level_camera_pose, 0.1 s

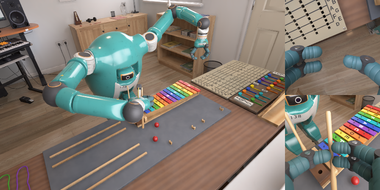R -33 469 644, 11 43 90, 99 0 -12, 0, tips 0 -11 129, 12 7 131, -12 7 131. L 357 491 1103, -1 100 0, -99 -1 -15, 28, tips 0 23 129, 12 -22 131, -12 -22 130. Base. Camera 662, -4 57 82, 100 7 0
R492617411511543590599500488000t500500500i500500500m500500500 L589623526499600500401499485028t500500500i500500500m500500500 B500500500

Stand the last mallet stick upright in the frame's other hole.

R488614414516524596599500484000t500505497i500496498m500497499 L589623526499600500401499485029t500499501i500501500
